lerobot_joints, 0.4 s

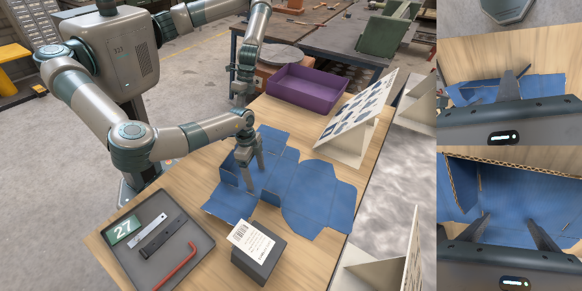R joints 83 16 -98 88 65 -74 74, 698 -8 20, 32 2 -95, -7 100 0, 100. L joints 113 42 -125 122 98 -50 71, 517 155 113, 3 -27 -96, 2 96 -27, 0. Torso joints 723. Base. Camera 866 -518 694, -40 59 -70, 83 55 -1
{"right_j1.pos": 83.0, "right_j2.pos": 15.6, "right_j3.pos": -98.4, "right_j4.pos": 88.4, "right_j5.pos": 65.1, "right_j6.pos": -73.6, "right_j7.pos": 74.1, "right_grip.pos": 78, "left_j1.pos": 113.1, "left_j2.pos": 42.5, "left_j3.pos": -124.9, "left_j4.pos": 122.5, "left_j5.pos": 97.7, "left_j6.pos": -49.9, "left_j7.pos": 71.1, "left_grip.pos": 0, "t1.pos": 723.1, "forward.pos": 0.0, "left.pos": 0.0, "turn_left.pos": 0.0}

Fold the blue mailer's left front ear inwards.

{"right_j1.pos": 82.0, "right_j2.pos": 16.6, "right_j3.pos": -99.0, "right_j4.pos": 92.2, "right_j5.pos": 62.8, "right_j6.pos": -73.9, "right_j7.pos": 77.4, "right_grip.pos": 78, "left_j1.pos": 113.0, "left_j2.pos": 43.2, "left_j3.pos": -124.7, "left_j4.pos": 124.2, "left_j5.pos": 97.5, "left_j6.pos": -51.1, "left_j7.pos": 77.1, "left_grip.pos": 0, "t1.pos": 724.0, "forward.pos": -0.1, "left.pos": 0.0, "turn_left.pos": 0.0}
